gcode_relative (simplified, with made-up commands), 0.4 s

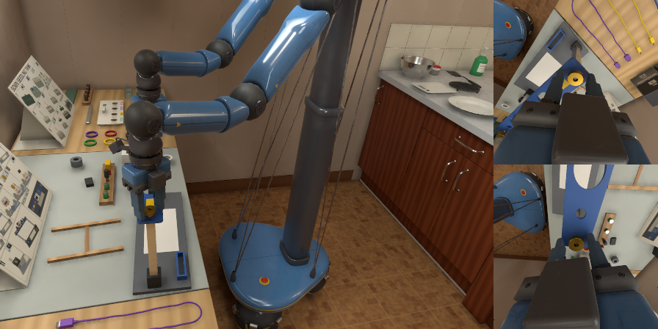R 554 159 261, 0 0 -100, 96 29 0, 44. L 578 537 261, 0 0 -100, 84 55 0, 44. Base. Camera 589 1246 813, -27 -81 -52, -96 26 8

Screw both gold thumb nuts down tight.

T1 G91 G1 X0.4 Y0.2 Z-0.4 A0.0 B0.0 C0.0 S25.2
T2 G91 G1 X-0.7 Y0.9 Z-0.2 A-0.1 B-0.3 C0.1 S21.8
